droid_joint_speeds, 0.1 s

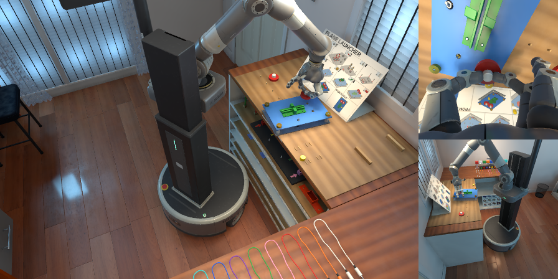R joints 68 34 23 105 -30 52 -123, 410 -399 911, 1 3 -100, 31 95 3, 15, tips 0 -21 157, 30 98 176, 0 17 160, -30 108 170. Torso joints 757. Base. Camera -793 -794 1955, 49 44 -76, 62 -78 -5

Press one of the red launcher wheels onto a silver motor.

[0.15, 0.13, 0.06, -0.13, -0.04, 0.10, -0.42, 1.00, 0.000, 0.000, 0.000, 0.000, 0.000, 0.000, 0.000, 0.000, 0.000, 0.000, 0.000, 0.000, 0.000, 0.000, 0.000, 0.00]
